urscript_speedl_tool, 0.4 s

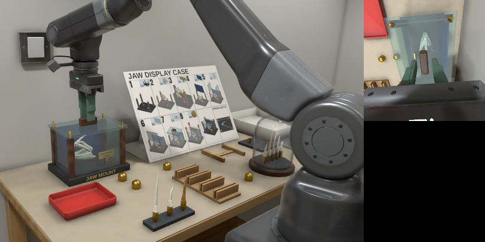R -253 271 971, 1 100 0, -66 0 75, 30. Base. Camera 436, 1 27 96, 100 -4 0

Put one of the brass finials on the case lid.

speedl(in_tool([-0.014, -0.050, -0.082, -0.10, 0.02, 0.22]), a=5)
rq_move(180)
set_base([0.000, 0.000, 0.000])
